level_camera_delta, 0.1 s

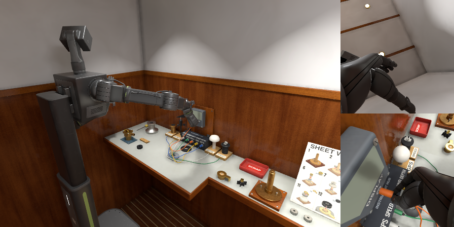R 160 552 1233, 3 76 65, 62 50 -60, 0, tips 10 33 104, 13 49 107, 6 38 53, -8 35 48, -18 34 44. L -451 241 1348, -6 -70 71, -57 61 55, 81, tips 13 10 103, 18 -89 104, 3 -90 105, -11 -90 102, -24 -88 86. Base. Camera 731, -1 35 94, 100 3 0

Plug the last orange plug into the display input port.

R505500511501500499500t504507498i503484495m500500500r499501499l500500500 L502501504500500500500 B500500500
